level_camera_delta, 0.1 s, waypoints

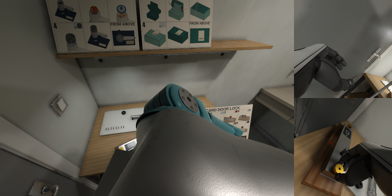R 83 646 388, 0 100 0, -96 0 -28, 15, tips 13 32 124, 24 65 125, 6 60 123. L -158 607 -320, -10 18 98, 99 1 10, 38, tips 15 -20 124, 21 -74 125, 4 -74 125. Base. Head -76 40. Camera 1557, 0 65 76, 100 0 0

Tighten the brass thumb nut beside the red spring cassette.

R502500499500579500486t504513496i499492498m500498499 L500500500500500500501t500501500i500500500m500500500 E503500
